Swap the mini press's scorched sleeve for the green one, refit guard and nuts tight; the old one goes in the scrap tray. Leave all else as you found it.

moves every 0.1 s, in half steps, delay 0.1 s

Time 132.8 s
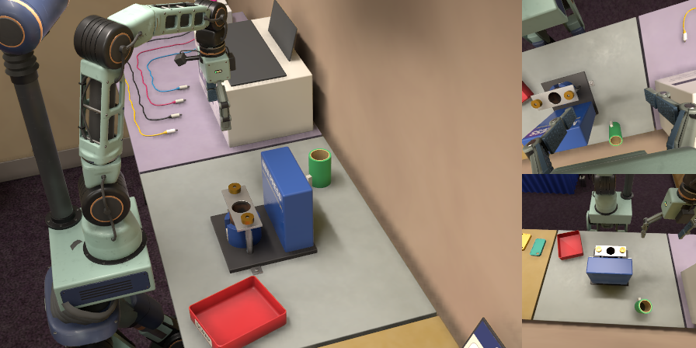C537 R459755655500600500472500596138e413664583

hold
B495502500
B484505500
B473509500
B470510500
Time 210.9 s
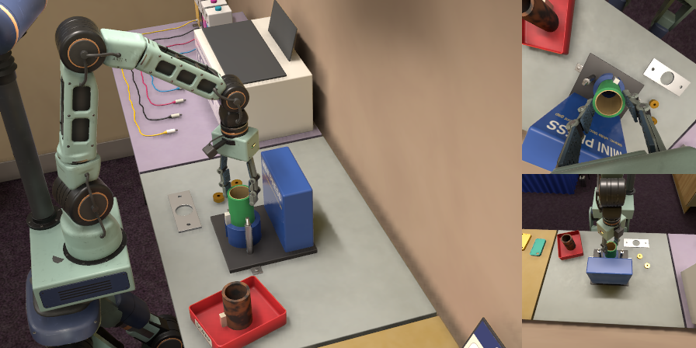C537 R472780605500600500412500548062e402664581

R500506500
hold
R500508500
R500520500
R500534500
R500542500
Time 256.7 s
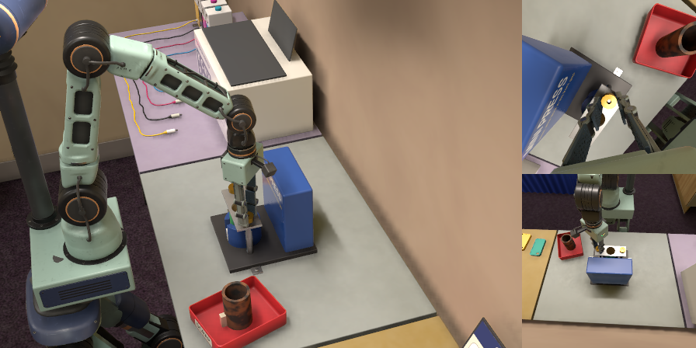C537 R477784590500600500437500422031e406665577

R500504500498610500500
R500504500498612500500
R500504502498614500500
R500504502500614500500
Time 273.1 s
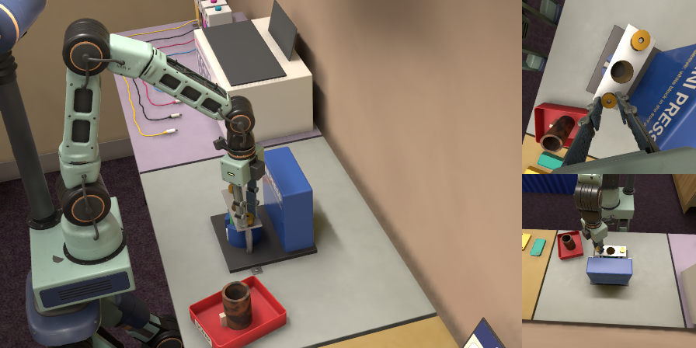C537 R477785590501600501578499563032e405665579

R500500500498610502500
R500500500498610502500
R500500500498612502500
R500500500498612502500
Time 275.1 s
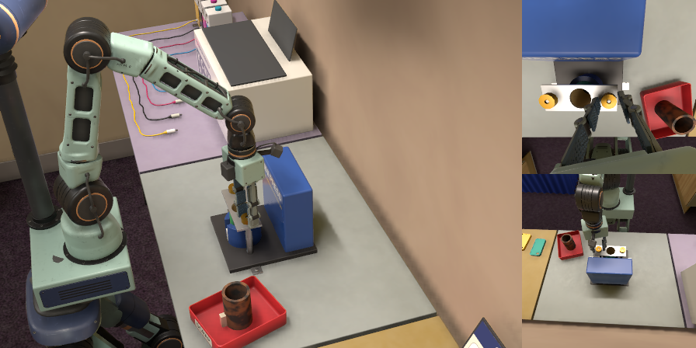C537 R477785590500600500574500433042e405665581

R500500500500390502500
R500500500500390500500
R500500498502398500500
R500500500500438500500
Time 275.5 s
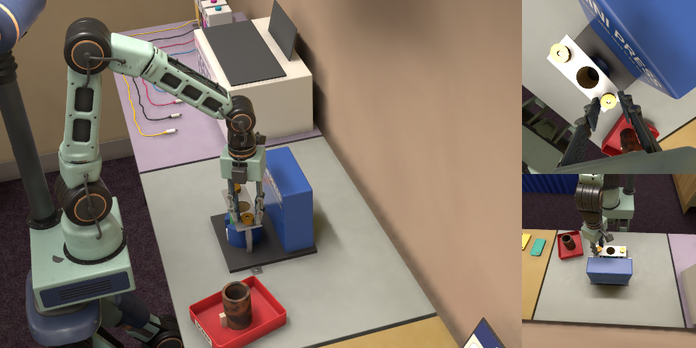C537 R477785590500600500600500503042e405665580

R500500500500478500500
hold
R500498500500500500460
hold
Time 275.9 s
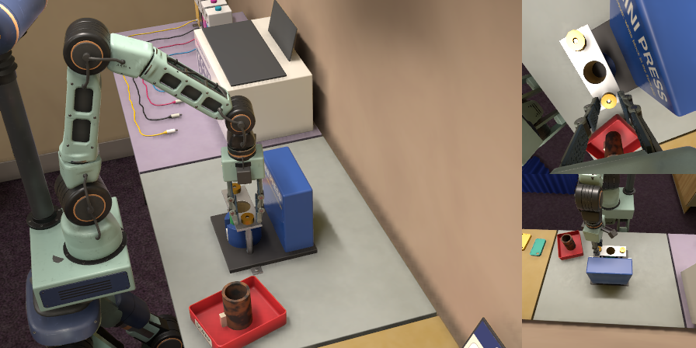C537 R477785590500600500600500507037e405665580

hold
hold
hold
hold
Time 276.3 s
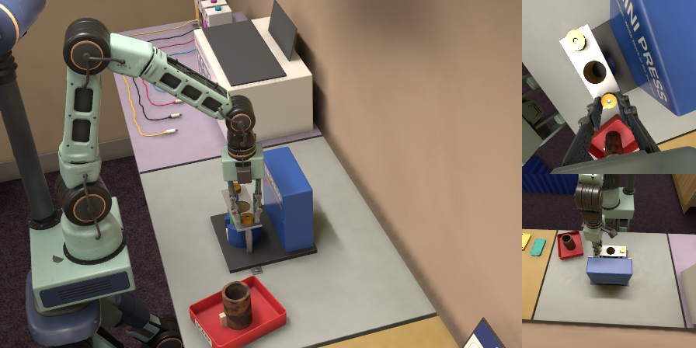C537 R477785590500600500600500507031e405665580

R500500500500508500500
R500500500500546500500
R500500500500588500500
R500500500500608500500
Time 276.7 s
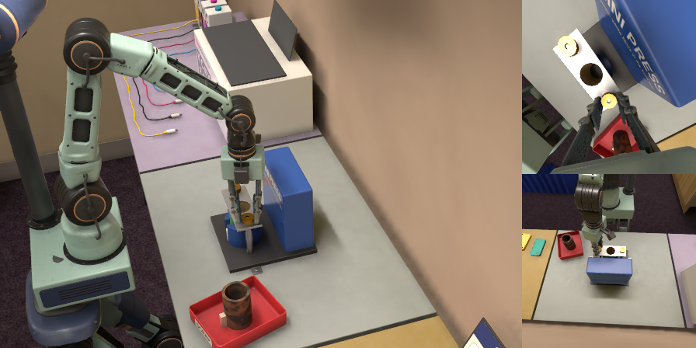C537 R477785590500600500597500475031e405665580

R502502500500612500500
R502502500500616500500e499502512
R500502500498608498500
R502502500498572498500
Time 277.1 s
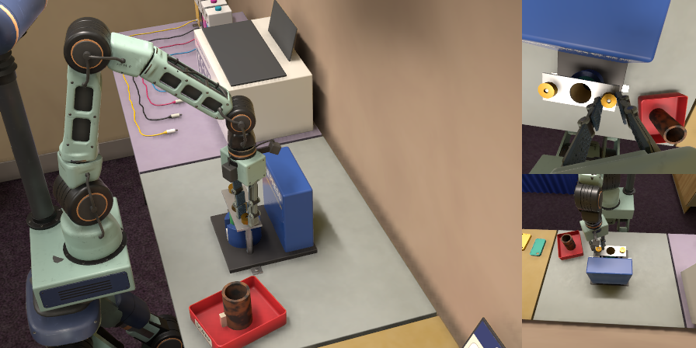C537 R477785590500600500551500414032e405665582

hold
hold
R500500500500506500500
R500500500500506500515
hold
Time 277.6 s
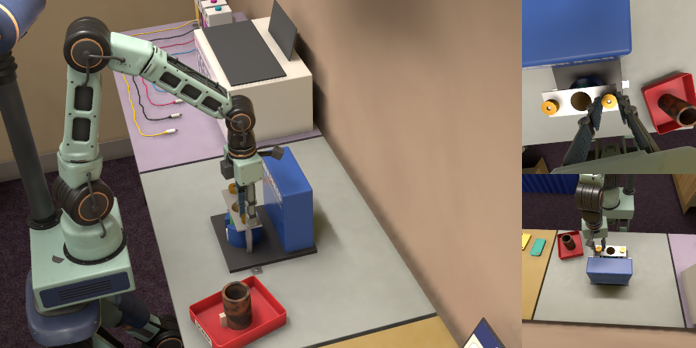C537 R477785590500600500541500409032e405665582

hold
hold
R500498500
R500478500
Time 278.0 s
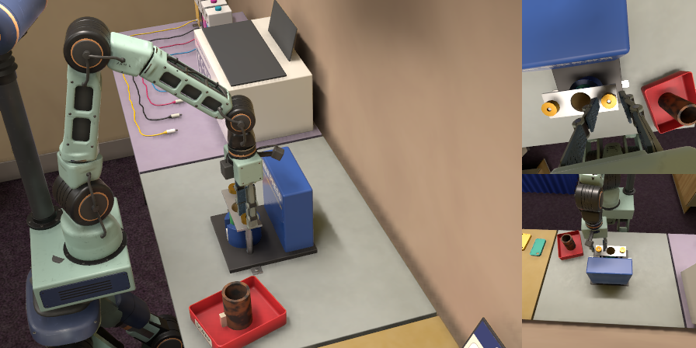C537 R477785590500600500539500408047e405665582

R500462500
R500470500
hold
Re499500508
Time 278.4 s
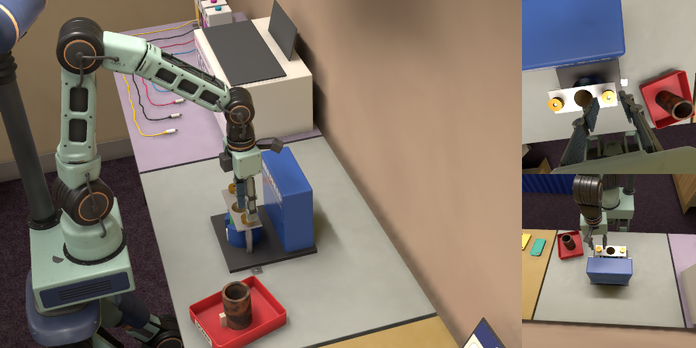C537 R477779590500600500539500408047e402664580

R496488498500488500540
R481458496500458500540
R471440489500430500540
R460448488500408500540
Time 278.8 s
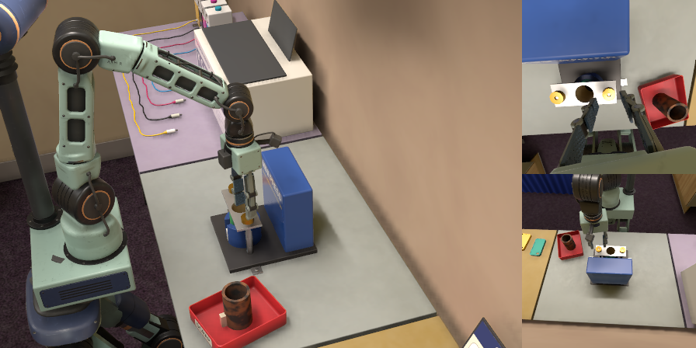C537 R473771589501600500564500423068e395663575

R456466489500398502532
R456472487500394502500e456500449
R458474487500398502500e461504444
R463478490500410502500e468506449
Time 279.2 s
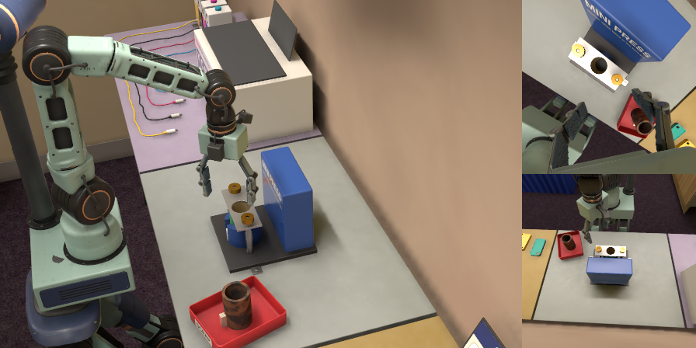C537 R464764586501600500600499490100e385663563

R471484493498430502500e478506462
R485492496498464502500
hold
R502502500500500500500
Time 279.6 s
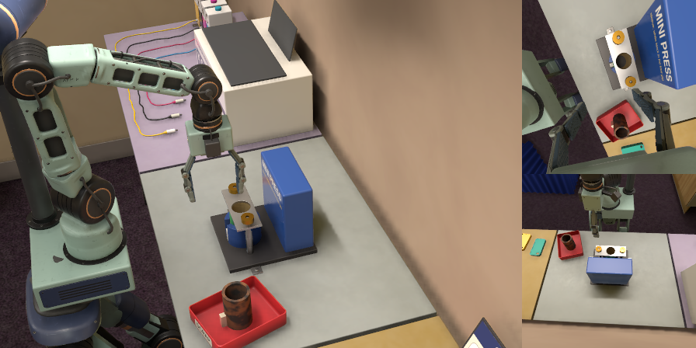C537 R460762585500600500597500523100e382664558

hold
hold
hold
hold
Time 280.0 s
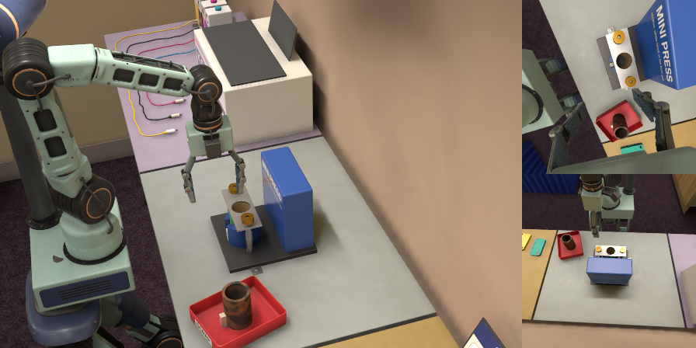C537 R460762585500600500597500522100e381664558

hold
hold
hold
hold
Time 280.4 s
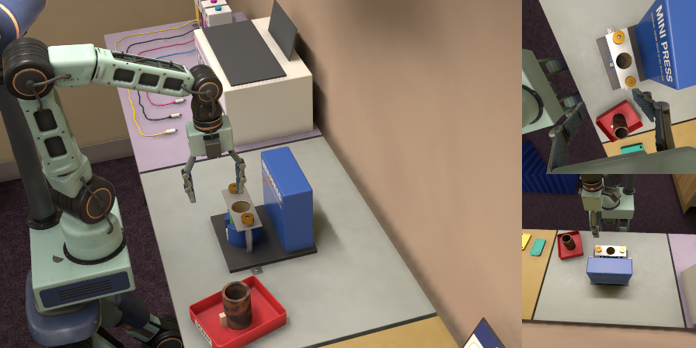C537 R460762585500600500597500522100e381664558

hold
hold
hold
hold
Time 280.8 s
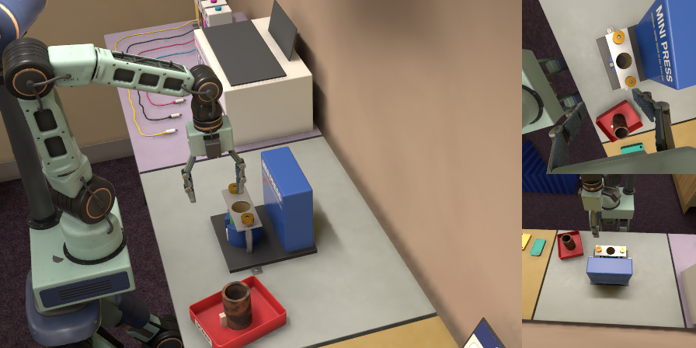C537 R460762585500600500597500522100e381664558

done
